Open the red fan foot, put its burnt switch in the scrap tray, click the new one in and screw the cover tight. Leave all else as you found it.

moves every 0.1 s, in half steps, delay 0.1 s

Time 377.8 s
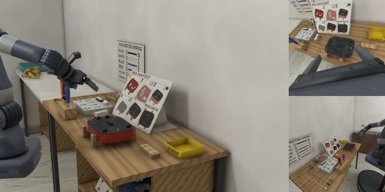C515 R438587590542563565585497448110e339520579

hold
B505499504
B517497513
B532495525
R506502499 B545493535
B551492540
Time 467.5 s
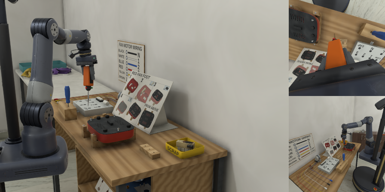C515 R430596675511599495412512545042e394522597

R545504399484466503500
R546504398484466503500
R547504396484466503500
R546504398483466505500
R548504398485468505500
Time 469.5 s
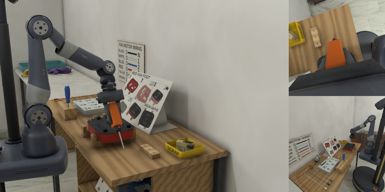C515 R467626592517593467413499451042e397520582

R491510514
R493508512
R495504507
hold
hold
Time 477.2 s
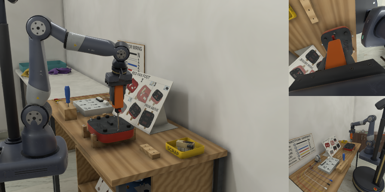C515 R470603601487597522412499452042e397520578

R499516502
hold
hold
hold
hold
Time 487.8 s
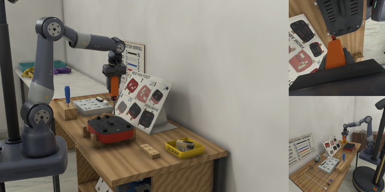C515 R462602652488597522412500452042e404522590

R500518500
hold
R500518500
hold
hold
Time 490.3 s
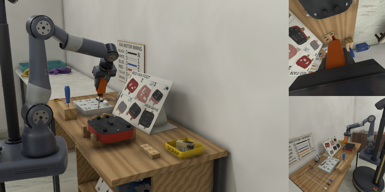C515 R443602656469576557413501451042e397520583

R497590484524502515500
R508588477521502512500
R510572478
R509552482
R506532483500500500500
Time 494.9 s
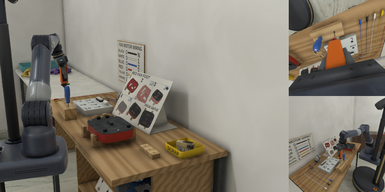C515 R383602729523597511459500591042e379543638

hold
hold
R501496496
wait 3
R499506497
R497516497
R497518497
R499516496
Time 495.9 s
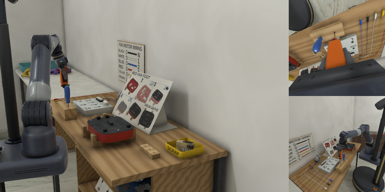C515 R383605729523597511459500591042e379543638

R499516497
R501518498
R501526498
R501534498
R501542498
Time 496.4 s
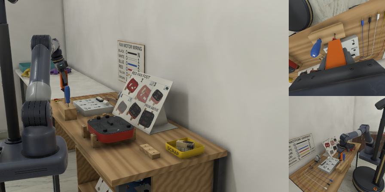C515 R383612729523597511459500591042e379544639

R501542498
R501534496
R501524496
R501512498
R501508498498500499522
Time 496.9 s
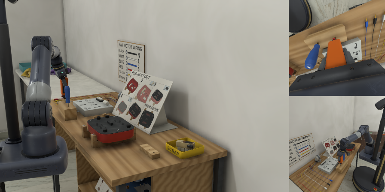C515 R383622729523597511459499591042e379545640

R499504496
hold
R501500498
hold
hold
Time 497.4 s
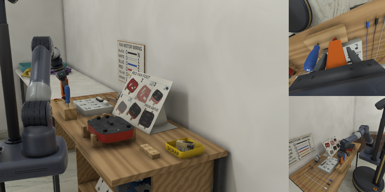C515 R383623729523597511459500591064e379545640

hold
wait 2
R501478498
R501456498
R499434497
R496424494502500501500
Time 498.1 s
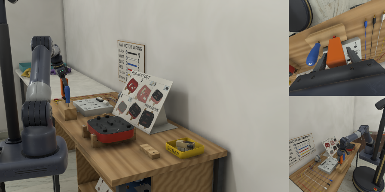C515 R383614729523597510459500591064e379544639

R480424486509500499500
R465436474517500500500
R482450455526500499500
R513460441530500498500
R524466434530500498500
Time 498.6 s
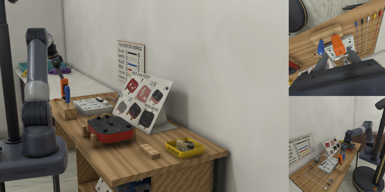C515 R379598720524593528459484590064e379530620

R520472439528500500500
R510476450519500501500
R502482465511500500500
R501492481506502500500
hold
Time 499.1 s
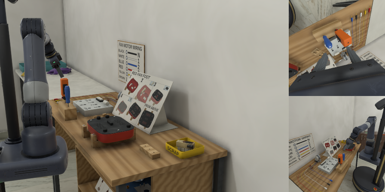C515 R381593709525587543459469586064e382523602

R503498499500500500500
hold
hold
hold
R501500498
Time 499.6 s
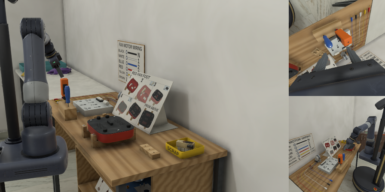C515 R382593709525587543459469586064e382523602

hold
hold
hold
hold
hold
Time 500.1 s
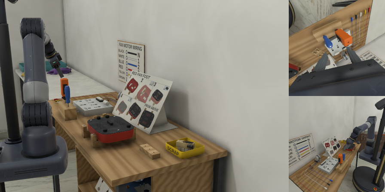C515 R382593709525587543459469586064e382523602

done
